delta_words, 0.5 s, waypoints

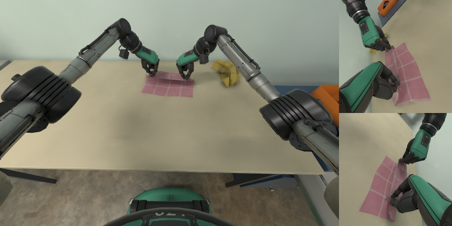R 76 393 503, 11 99 8, -95 7 32, 0, tips 15 37 124, 17 50 125, 6 45 63, -10 43 56, -22 42 51. L -93 393 522, -10 99 11, -99 -9 -8, 0, tips 6 -45 121, 17 -50 123, 6 -45 63, -11 -43 56, -22 -42 51. Base. Head 0 45. Camera 1254, 0 81 58, 100 0 0

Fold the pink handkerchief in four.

R left 2 down 25 near 28 tipnear 4 ccw 2 tipright 4t503526489i504474486m500500500r500500500l500500500 L left 1 down 25 near 27 tipnear 3 cw 4 tipleft 4t512484494i503517491m500500500r500500500l500500500 B500500500
